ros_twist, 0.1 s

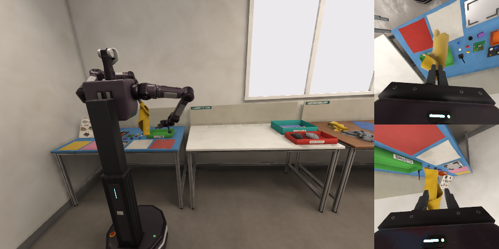R 415 -180 1068, 50 77 -40, -84 54 0, 40. L 568 28 1306, 22 -11 -97, 44 90 0, 5. Base. Camera -975 -614 1512, 95 10 -29, 8 -99 -6

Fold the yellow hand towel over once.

right_twist: {linear: {x: -0.001, y: -0.003, z: 0.000}, angular: {x: 0.00, y: 0.00, z: 0.00}}
right_gripper: {position: 0.040}
left_twist: {linear: {x: -0.001, y: -0.004, z: 0.001}, angular: {x: 0.00, y: 0.00, z: 0.00}}
left_gripper: {position: 0.000}
cmd_vel: {linear: {x: 0.020, y: -0.257}, angular: {z: 0.00}}
